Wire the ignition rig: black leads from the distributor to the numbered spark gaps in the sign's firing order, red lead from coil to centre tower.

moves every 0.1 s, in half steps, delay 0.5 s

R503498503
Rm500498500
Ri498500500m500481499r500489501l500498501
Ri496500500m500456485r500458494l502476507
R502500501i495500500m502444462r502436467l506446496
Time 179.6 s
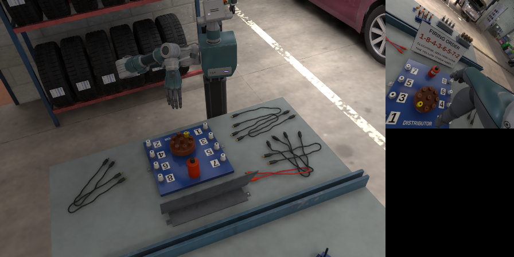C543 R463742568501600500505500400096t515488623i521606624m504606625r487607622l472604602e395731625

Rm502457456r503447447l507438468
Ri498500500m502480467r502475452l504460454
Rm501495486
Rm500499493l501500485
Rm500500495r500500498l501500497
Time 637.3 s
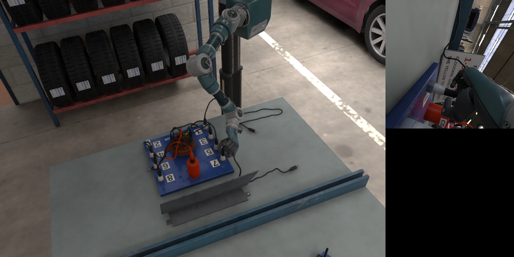C543 R509806533426541447555493417013t517527606i517567608m506543574r490540566l478539559e490717597

R577460501513502478500m500500498
R572466490517502471500
R563472482519502468500m500499498
R557474479520502466500e496478499
R553476482520502466500e496478499
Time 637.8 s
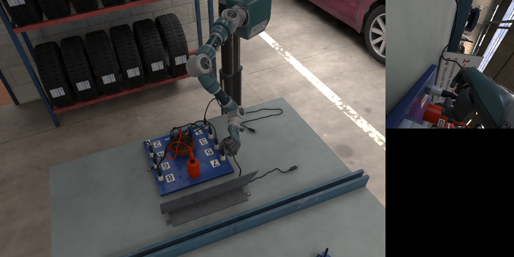C543 R513804534426542447555493417014t517527606i517568608m506544577r490540566l478539559e490717597

R549478483520502466500e498482499
R548480486521502468500
R548480486520502466500
R548482488520500466500
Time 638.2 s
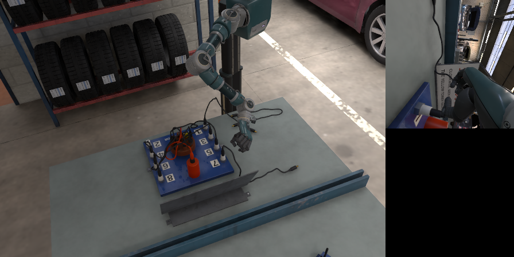C543 R528798532435560454553492416014t517527606i517568608m506544575r490540566l478539559e489713596

R548482488520500466500
R547482488520500466500
R548482488518502466500
R551484489518502466500
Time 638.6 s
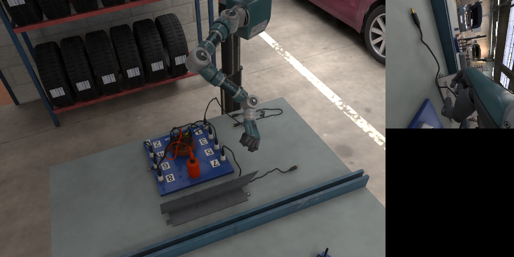C543 R539795529451579464550493414013t517527606i517567608m506543574r490540566l478539559e489709596

R551484491521500468500
R553484491521500468500
R555484490520500466500
R560486491520500466500
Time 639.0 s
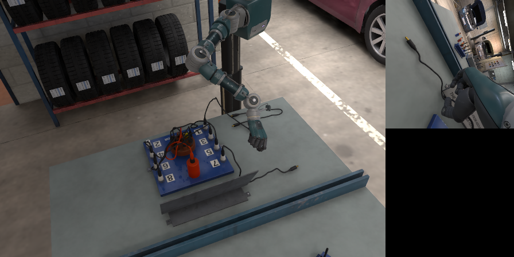C543 R549792526471593477548493413013t517527606i517567608m506543574r490540566l478539559e489708596

R561486489520500466500e537496482
R569486489520502466500e545500480
R577486487521502468500e551514481
R583488487519500470500
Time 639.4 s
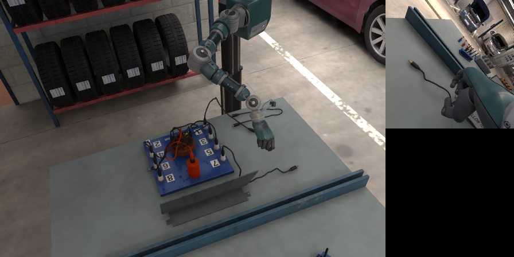C543 R561789524493599491546495412013t517527606i517567608m506543574r490540566l478539559e491707594

R581490488517500471500
R570494490514502476500
R552498495510502483500
R532498498
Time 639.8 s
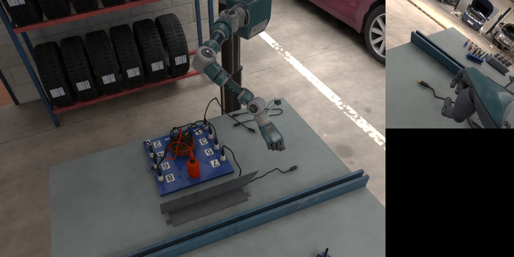C543 R574787521517598505545496411013t517527606i517567608m506543574r490540566l478539559e498707591

R513498503501500498500
hold
hold
hold
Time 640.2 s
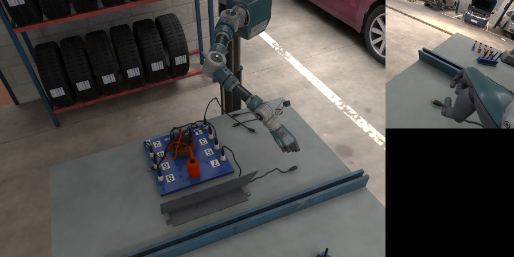C543 R591785518536592517544499410013t517527606i517567608m506543574r490540566l478539559e508713588

hold
hold
R501498506
hold
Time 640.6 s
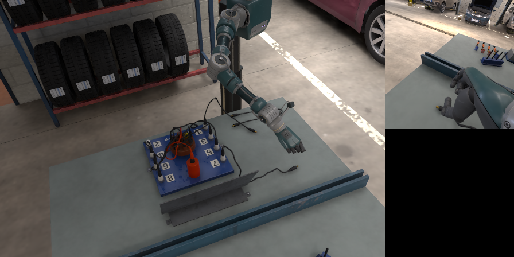C543 R595785517539590519544499410013t517527606i517567608m506543574r490540566l478539559e512715588

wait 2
R501500506
R501510504e504516499
R501526504e506532499
R501540504e504546499
R501550504e504554501
R499558504e504560501
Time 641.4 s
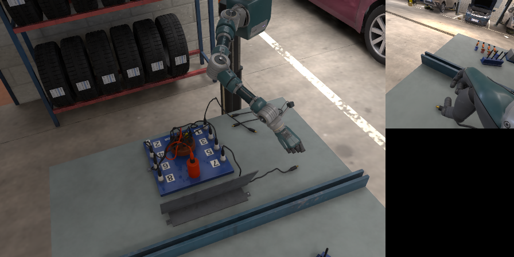C543 R595785518539590519544499410013t517527606i517567608m506543574r490540566l478539559e512715588

R499554504e504558501
R501548504e504554501
R501544506e502552501
R501540506e502550500
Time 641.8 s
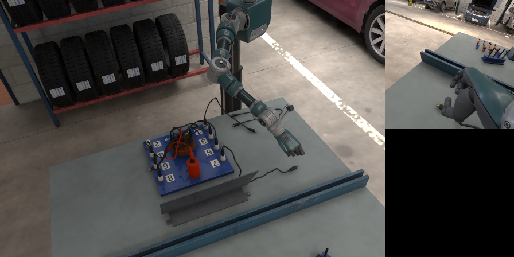C543 R595792518539590519544499410013t517527606i517567608m506543574r490540566l478539559e512719588

R499542504e502550500
R499544502e504552499
R499548504e504554501
R501540504e504546501
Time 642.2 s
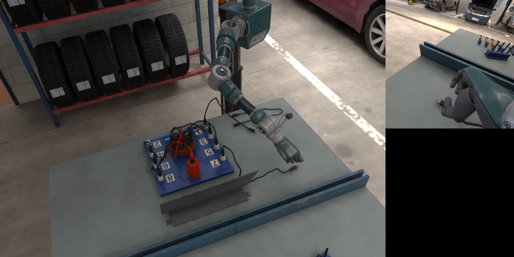C543 R595803517539590519544499410013t517527606i517567608m506543574r490540566l478539559e512730588

R501528506e502538500
R501512504e500526498
Re501514498
hold
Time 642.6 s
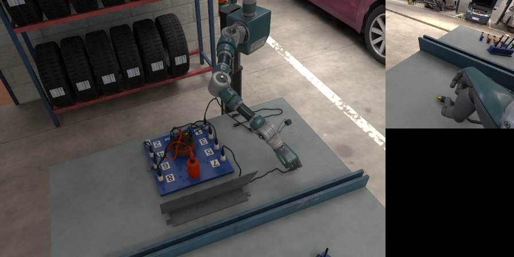C543 R595812517539590519544499410013t517527606i517567608m506543574r490540566l478539559e512740588

hold
hold
hold
R501512506500498498500
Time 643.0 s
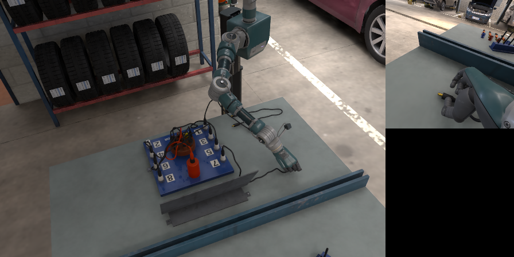C543 R595818518539590519544499410013t517527606i517567608m506543574r490540566l478539559e512747588

R502528508
R502536508501498498500
R503530503
R501524504
R501516504
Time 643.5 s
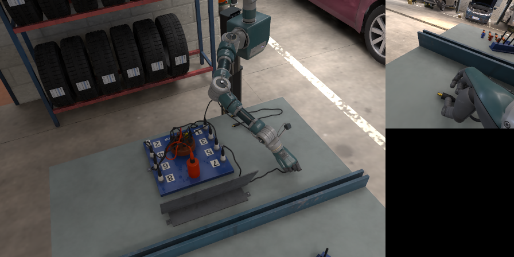C543 R595817518539590519544499410013t517527606i517567608m506543574r490540566l478539559e512747588

hold
Rm500500502
hold
Rt501505500i501495500
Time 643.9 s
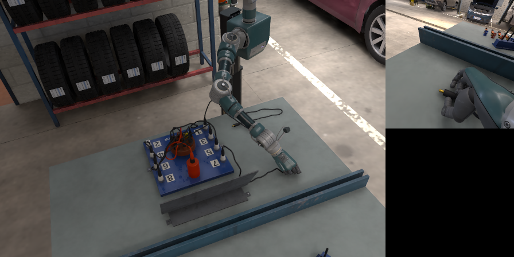C543 R596824518540589520545499411013t517527606i517567608m506543574r490540566l478539559e514752588

Rm500500502
R502504508t500504500i500495500
Rt499497500i500495500
Ri500495500
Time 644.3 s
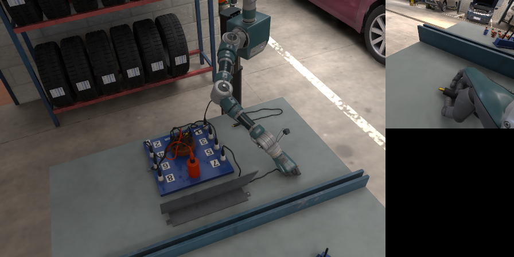C543 R596825518540589519545499411013t517527606i517567608m506543573r490540566l478539559e514753588

Ri501494500
Rt500499500i501494500
Ri500497500
Rt501505498i501496497m500501501r500500499
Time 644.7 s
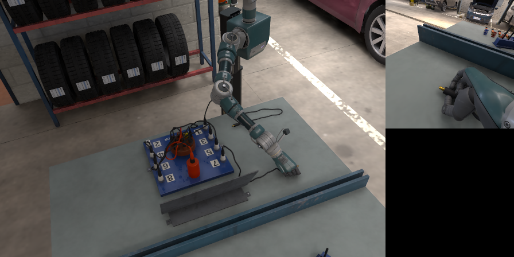C543 R595825518540589519545499411008t518530607i518563608m506543573r490540566l478539559e514753588

Rt501511496i502491494m500501498r500500497l501501498
Rt502517493i503486490m500500497
Rt501516493i503485490m500500497r500500497l501501497
R501498506t501517491i503483489m500500497r500500497
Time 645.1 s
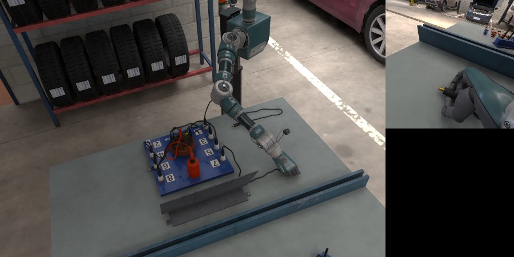C543 R596825517540589519545499411008t517527607i518558609m506543573r490540566l478539559e514753588

R501490506t501516492m500500497l500500498
R499480504m500500497r500500497l500500498
R499466504t501511494i503486492m500500497l500500498
R499454504t500506496i502490495m500500497r500501497l500501498
